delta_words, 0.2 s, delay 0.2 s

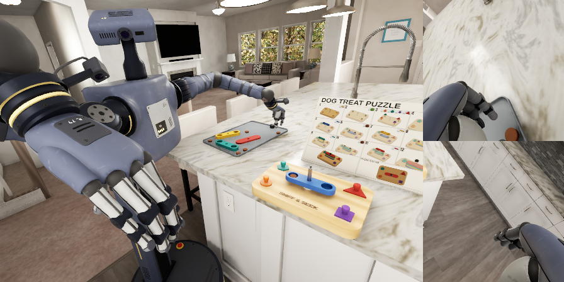R -114 176 196, 0 100 0, 94 0 -34, 96, tips 15 -12 123, 21 106 124, 4 106 125, -13 107 122, -28 104 102. L 364 431 1142, 0 100 0, -75 0 -66, 17, tips 14 -24 125, 15 -70 126, 6 -43 74, -10 -41 66, -21 -40 59. Base. Camera 1409, -4 40 92, 100 9 0

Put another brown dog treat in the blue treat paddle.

R right 0 L down 18 near 1 tipaway 0 open 1t500500500i500500500m500500500r500500499l500500500 B500500500
